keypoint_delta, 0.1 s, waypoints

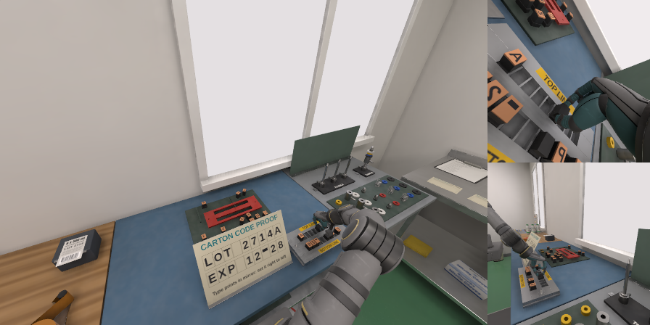R 353 693 565, 13 99 7, -43 -1 90, 8, tips 14 25 104, 14 54 105, 6 37 53. Base. Head -26 31. Camera 743, 0 52 85, 100 0 0

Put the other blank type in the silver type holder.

R509503508479502494486503479t502515495i501485495m500499501 B500499500
